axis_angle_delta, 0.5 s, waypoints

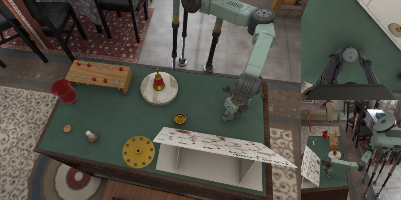R 735 322 38, 0 0 -100, 76 -65 0, 40. Base. Camera 1199 203 920, -41 -25 -88, -37 93 -9

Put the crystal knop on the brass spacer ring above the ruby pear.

position: -0.6 -4.9 7.8; rotation: -0.01 -0.01 -1.00 8.9; gripper: 3.1
